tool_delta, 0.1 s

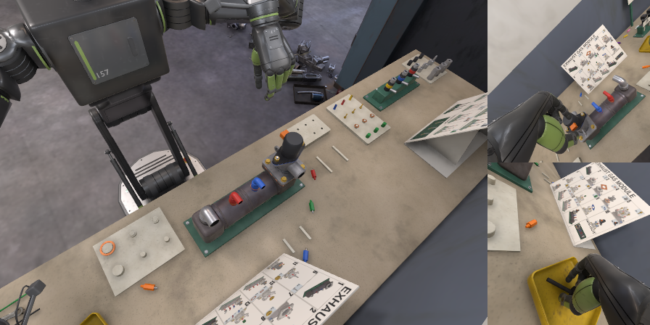R -323 797 -49, 6 99 -13, 99 -7 -13, 12, tips 15 27 124, 15 65 125, 7 43 72, -10 40 63, -22 40 57. L 73 436 474, 0 100 0, -44 0 90, 15, tips 15 -26 124, 15 -67 125, 7 -44 74, -10 -40 66, -21 -39 60. Base. Camera 821, 5 85 53, 100 -6 0

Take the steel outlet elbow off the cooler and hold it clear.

R500500500500500500499t500500500i500500501m499501502r500500502l501499503 L500500500500500500499t500500500i500500500m500500500r500500500l499500499 B500500500
